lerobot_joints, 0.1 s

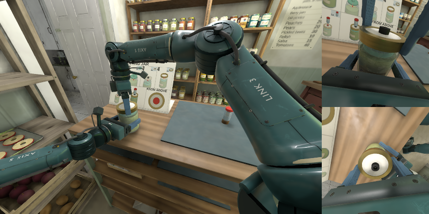R joints 126 8 -125 63 -45 85 133, 542 -69 120, 0 1 -100, -100 4 0, 87. L joints 83 30 -96 107 -4 -28 -92, 544 -73 54, 64 -75 -15, -76 -65 -1, 87. Torso joints 270. Base. Head -24 29. Camera 112 -37 344, 79 -36 -49, -41 -91 0
{"right_j1.pos": 126.2, "right_j2.pos": 8.3, "right_j3.pos": -125.0, "right_j4.pos": 62.7, "right_j5.pos": -44.9, "right_j6.pos": 85.1, "right_j7.pos": 133.1, "right_grip.pos": 79, "left_j1.pos": 82.7, "left_j2.pos": 30.3, "left_j3.pos": -95.8, "left_j4.pos": 106.6, "left_j5.pos": -3.5, "left_j6.pos": -27.7, "left_j7.pos": -91.9, "left_grip.pos": 79, "t1.pos": 269.9, "forward.pos": 0.0, "left.pos": 0.0, "turn_left.pos": 0.0, "pan.pos": -24.3, "tilt.pos": 29.2}

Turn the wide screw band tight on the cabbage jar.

{"right_j1.pos": 126.9, "right_j2.pos": 8.0, "right_j3.pos": -126.5, "right_j4.pos": 62.8, "right_j5.pos": -43.7, "right_j6.pos": 84.4, "right_j7.pos": 141.9, "right_grip.pos": 72, "left_j1.pos": 82.4, "left_j2.pos": 30.3, "left_j3.pos": -95.7, "left_j4.pos": 107.0, "left_j5.pos": -3.9, "left_j6.pos": -28.5, "left_j7.pos": -91.9, "left_grip.pos": 70, "t1.pos": 269.9, "forward.pos": -0.3, "left.pos": 0.0, "turn_left.pos": 0.0, "pan.pos": -24.2, "tilt.pos": 29.2}
